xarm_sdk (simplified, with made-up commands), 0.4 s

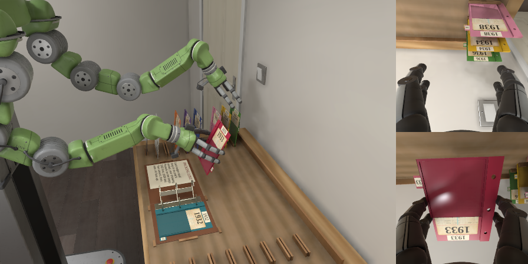R 649 -104 183, 89 7 -46, -7 100 3, 121, tips 18 -69 148, 18 68 147, -18 68 147, -18 -68 147. L 780 135 278, 56 4 -83, -6 100 0, 126, tips 18 75 146, 18 -76 146, -18 -75 146, -18 75 146. Base. Camera 427 -989 719, 16 87 -46, 98 -19 -1
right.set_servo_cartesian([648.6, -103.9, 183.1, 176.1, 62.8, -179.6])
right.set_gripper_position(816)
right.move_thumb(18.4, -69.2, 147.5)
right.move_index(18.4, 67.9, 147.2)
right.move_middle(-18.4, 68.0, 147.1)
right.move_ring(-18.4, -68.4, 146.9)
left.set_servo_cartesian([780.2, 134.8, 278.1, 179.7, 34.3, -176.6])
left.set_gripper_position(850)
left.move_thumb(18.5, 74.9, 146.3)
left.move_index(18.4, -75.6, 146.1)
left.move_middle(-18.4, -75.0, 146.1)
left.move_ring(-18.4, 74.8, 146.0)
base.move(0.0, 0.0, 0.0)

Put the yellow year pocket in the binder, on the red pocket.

right.set_servo_cartesian([621.5, -164.0, 170.9, 177.8, 44.6, -178.1])
right.set_gripper_position(717)
right.move_thumb(18.4, -62.8, 149.4)
right.move_index(18.4, 57.7, 150.2)
right.move_middle(-18.4, 56.7, 149.9)
right.move_ring(-18.4, -56.6, 149.9)
left.set_servo_cartesian([796.5, 207.1, 235.8, 179.8, 34.1, -176.5])
left.move_thumb(18.5, 75.8, 146.3)
left.move_index(18.4, -75.5, 146.1)
left.move_middle(-18.4, -74.5, 146.6)
left.move_ring(-18.4, 74.1, 146.3)
base.move(0.1, 0.0, 0.0)
